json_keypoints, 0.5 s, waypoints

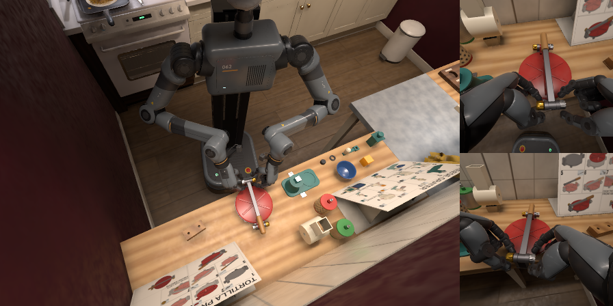R 458 -46 58, -5 55 -84, 97 -16 -16, 12, tips 15 27 124, 25 68 125, 6 44 65, -13 42 58. L 453 19 58, -21 -58 -79, -83 -32 46, 13, tips 16 -26 123, 25 -67 125, 6 -44 69, -13 -41 61. Base. Camera 805 -192 1070, -44 11 -89, 16 99 4
{"right": {"points": [463.9, -111.4, 158.2, 442.4, -43.4, 60.4, 473.9, -48.6, 55.2], "thumb": [15.3, 27.5, 123.8], "index": [25.5, 68.4, 125.0], "middle": [5.6, 44.3, 64.8], "ring": [-13.4, 41.9, 58.1]}, "left": {"points": [478.8, 88.1, 152.6, 439.5, 13.8, 65.4, 466.6, 24.4, 50.3], "thumb": [16.0, -25.9, 123.5], "index": [25.3, -66.7, 125.3], "middle": [5.6, -43.8, 68.9], "ring": [-13.3, -41.3, 61.1]}, "base": [0.0, 0.0, 0.000]}

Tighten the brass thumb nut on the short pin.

{"right": {"points": [409.9, -116.1, 144.1, 437.8, -42.3, 52.2, 468.3, -47.4, 63.2], "thumb": [16.1, 26.0, 123.6], "index": [25.4, 67.2, 125.0], "middle": [5.6, 44.3, 74.7], "ring": [-13.2, 40.2, 66.5]}, "left": {"points": [522.0, 91.0, 127.2, 445.2, 14.1, 73.8, 461.3, 23.6, 46.9], "thumb": [16.8, -25.8, 123.5], "index": [25.1, -66.6, 125.3], "middle": [5.6, -44.1, 74.6], "ring": [-13.3, -40.3, 66.1]}}
